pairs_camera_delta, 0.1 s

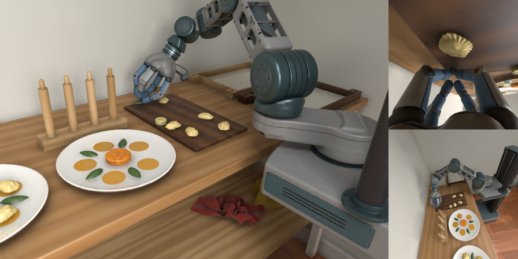R -177 -113 1075, -59 81 9, -16 -1 -99, 15, tips 0 -20 156, 19 0 157, 0 15 154, -14 0 155. Base. Camera 435, 4 -89 -45

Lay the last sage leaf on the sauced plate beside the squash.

position x=+1 y=-7 z=-4 rotation rx=+0.0 ry=+0.1 rz=-0.1 grip=-4 thumb thumb_x=+0 thumb_y=+4 thumb_z=-1 index index_x=-5 index_y=+0 index_z=-2 middle middle_x=+0 middle_y=+0 middle_z=+0 ring ring_x=+0 ring_y=+0 ring_z=+0 | base forward=+0 left=+0 turn_left=+0.0
